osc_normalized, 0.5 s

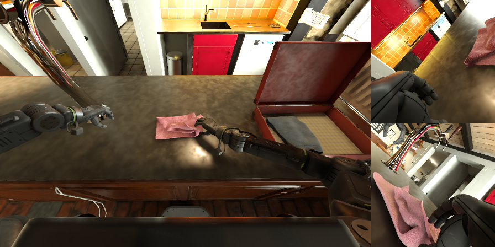R 492 -69 44, 40 41 -82, 58 58 57, 35, tips 13 16 104, 17 63 105, 3 63 105, -10 63 103, -23 65 92. L 468 342 133, 16 -7 -98, -90 41 -17, 32, tips 13 -17 105, 17 -62 105, 3 -62 105, -10 -62 102, -23 -64 92. Base. Head 0 52. Camera 128 1 556, 62 0 -79, 0 -100 0

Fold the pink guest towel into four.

[0.000, -0.003, 0.009, 0.000, 0.000, 0.000, 0.48, 0.000, 0.048, 0.002, -0.001, -0.058, 0.003, 0.000, -0.047, 0.001, 0.000, -0.054, 0.000, -0.001, -0.047, 0.000, 0.000, 0.000, 0.000, 0.000, 0.000, 0.000, 0.20, 0.000, 0.000, 0.000, 0.000, 0.000, 0.000, 0.000, 0.000, 0.000, 0.000, 0.000, 0.000, 0.000, 0.000, 0.000, 0.000, 0.000, 0.000, 0.000, 0.000]
